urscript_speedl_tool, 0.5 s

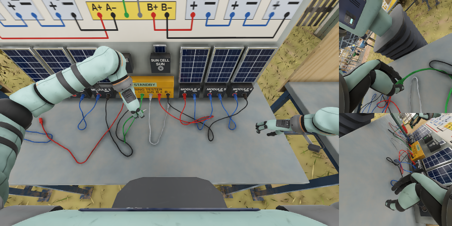R 409 543 276, 6 99 13, -91 0 42, 26, tips 12 20 104, 18 58 105, 3 58 105. L -125 439 304, 6 99 15, -56 -9 82, 8, tips 12 -27 104, 19 -47 105, 3 -48 105. Base. Head 0 54. Camera 632, 0 82 57, 100 0 0

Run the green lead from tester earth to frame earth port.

speedl(in_tool([0.000, 0.000, 0.000, 0.00, 0.00, 0.00]), a=5) # right
rq_move(173) # right
set_thumb([0.000, 0.000, 0.000]) # right
set_index([0.000, 0.000, 0.000]) # right
set_middle([0.000, 0.000, 0.000]) # right
speedl(in_tool([-0.013, 0.195, -0.057, -0.22, 0.11, -0.87]), a=5) # left
rq_move(255) # left
set_thumb([0.000, 0.006, 0.004]) # left
set_index([-0.001, -0.005, 0.003]) # left
set_middle([0.001, -0.003, 0.003]) # left
set_base([0.000, 0.000, 0.000])
set_head([0.00, 0.00])
